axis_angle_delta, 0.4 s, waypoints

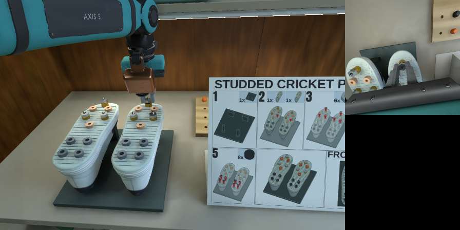R 494 -302 162, 0 -1 -100, -23 -97 1, 18. Base. Camera -83 -265 478, 82 -15 -55, -21 -98 -5

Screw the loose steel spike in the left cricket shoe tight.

position: 0.0 0.0 0.0; rotation: 0.08 -0.02 -1.00 1.5; gripper: 1.2
base: 0.0 0.0 0.0
